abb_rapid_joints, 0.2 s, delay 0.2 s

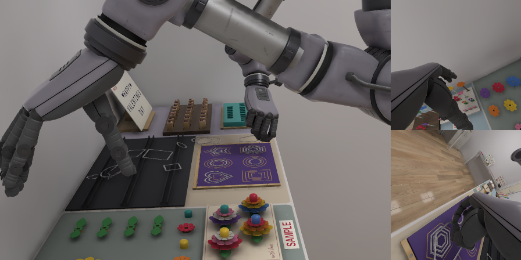R joints -51 51 83 111 -49 -158, 20 -471 33, 28 1 -96, -20 98 -5, 0, tips 16 39 109, 21 51 110, 5 45 64, -12 42 57, -28 39 52. L joints -10 4 132 3 -85 3, 394 282 283, 0 0 -100, -100 0 0, 96, tips 15 12 123, 26 -105 124, 5 -106 125, -16 -106 122, -40 -102 103. Torso joints 742. Base. Camera 315 870 500, -9 -95 -30, -99 12 -7
T_ROB_R: MoveAbsJ [-51.3,50.9,83.4,111.5,-48.6,-157.7], vmax, fine, tool0;
T_ROB_R: g_MoveTo 0.0;
T_ROB_R: Set_thumb [15.5,39.0,108.6];
T_ROB_R: Set_index [21.2,51.3,109.5];
T_ROB_R: Set_middle [5.0,44.7,64.4];
T_ROB_R: Set_ring [-11.6,41.9,57.4];
T_ROB_R: Set_little [-27.5,39.2,52.3];
T_ROB_L: MoveAbsJ [-10.1,3.9,132.3,2.7,-85.2,2.7], vmax, fine, tool0;
T_ROB_L: g_MoveTo 96.0;
T_ROB_L: Set_thumb [15.0,12.0,123.1];
T_ROB_L: Set_index [25.9,-105.4,124.4];
T_ROB_L: Set_middle [5.0,-106.2,125.3];
T_ROB_L: Set_ring [-16.1,-106.4,121.7];
T_ROB_L: Set_little [-39.7,-102.0,103.2];
Set_torso [742.4];
Set_base [0.0,0.0,0.0];

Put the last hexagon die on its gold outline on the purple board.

T_ROB_R: MoveAbsJ [-50.2,49.0,83.0,108.0,-48.4,-157.2], vmax, fine, tool0;
T_ROB_R: Set_thumb [16.6,42.8,105.9];
T_ROB_R: Set_index [21.3,47.1,107.0];
T_ROB_R: Set_middle [5.0,44.8,64.4];
T_ROB_R: Set_ring [-11.4,41.1,58.1];
T_ROB_R: Set_little [-27.1,38.4,52.9];
T_ROB_L: MoveAbsJ [-10.1,4.1,132.3,2.8,-85.2,2.8], vmax, fine, tool0;
Set_base [0.0,-0.1,0.0];
